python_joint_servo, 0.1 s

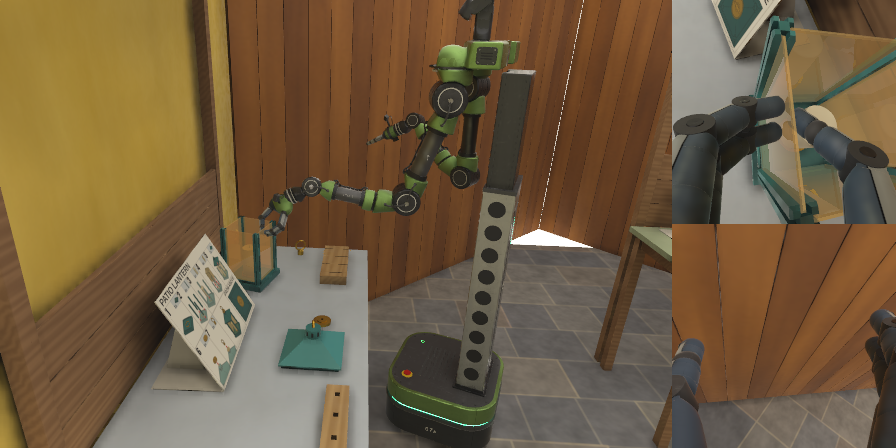R joints 18 -9 141 18 -74 74, 519 -381 398, 69 -62 -37, -52 -79 33, 126, tips 0 -75 146, 12 74 147, -12 74 147. L joints 20 12 90 -16 -38 150, 621 522 203, 19 67 -72, 98 -7 19, 3, tips 0 12 146, 12 -8 141, -12 -8 141. Torso joints 737. Base. Camera -256 1855 875, 38 -85 -37, -91 -42 2
right.servo_j([0.307, -0.157, 2.466, 0.309, -1.299, 1.292])
right.gripper.move(0.126)
right.move_thumb(0.000, -0.075, 0.146)
right.move_index(0.012, 0.074, 0.147)
right.move_middle(-0.012, 0.074, 0.147)
left.servo_j([0.350, 0.203, 1.568, -0.286, -0.666, 2.618])
left.gripper.move(0.003)
left.move_thumb(0.000, 0.012, 0.146)
left.move_index(0.012, -0.008, 0.141)
left.move_middle(-0.012, -0.008, 0.141)
torso.move(0.737)
base.move(0.000, 0.000, 0.000)

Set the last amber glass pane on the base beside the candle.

left.servo_j([0.350, 0.203, 1.569, -0.285, -0.665, 2.617])
left.gripper.move(0.032)
left.move_thumb(0.000, 0.032, 0.146)
left.move_index(0.012, -0.026, 0.145)
left.move_middle(-0.012, -0.026, 0.145)
